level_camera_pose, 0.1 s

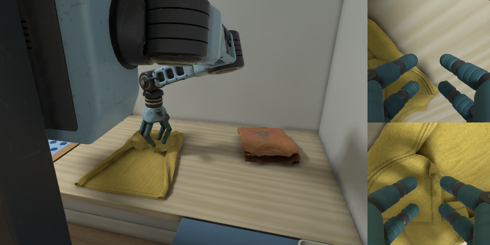R -108 422 870, -1 100 2, -83 0 -55, 24, tips 19 -20 131, 19 20 131, -19 20 131, -19 -20 131. L -271 362 952, 0 100 1, -61 -1 79, 24, tips 19 20 131, 19 -20 131, -19 -20 131, -19 20 131. Base. Camera 465, -1 38 93, 100 2 0
R473606467499600502417500445024t500500500i500500500m500500500r500500500 L432591488500600501439499579024t500500500i500500500m500500500r500500500 B500500500

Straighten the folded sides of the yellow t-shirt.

R473609468498600503417500444024
